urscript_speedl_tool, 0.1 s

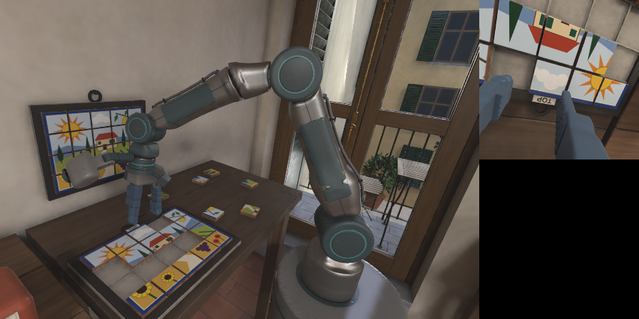R -246 404 559, -11 98 -16, -54 -19 -82, 60. Base. Camera 1332, 4 35 94, 99 -10 0

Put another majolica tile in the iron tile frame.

speedl(in_tool([-0.124, -0.149, -0.015, 0.11, -0.01, 0.05]), a=5)
rq_move(84)
set_base([0.000, 0.000, 0.00])
